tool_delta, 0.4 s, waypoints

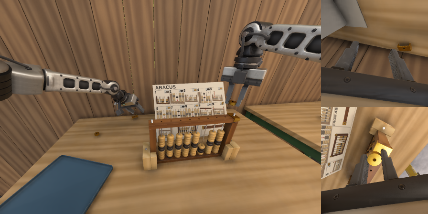R 273 164 368, 0 100 0, 72 0 -70, 25. L -133 300 539, 39 80 45, -91 28 30, 59. Base. Head 17 27. Camera 420, 0 45 89, 100 0 0

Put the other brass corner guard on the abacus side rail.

R500500500500500500476 L483537532459485475500 B500500500 E499500
